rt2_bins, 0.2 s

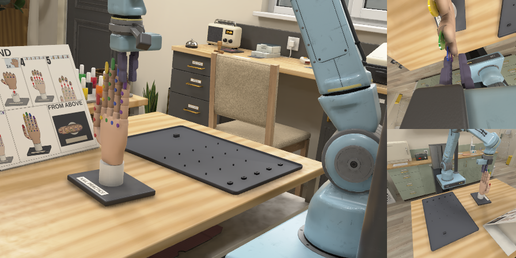R 515 158 266, -1 -3 -100, -16 -99 3, 13. Base. Camera -269 901 466, 60 -75 -27, -76 -64 10

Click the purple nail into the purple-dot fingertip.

0 128 129 128 128 128 128 209 128 128 128
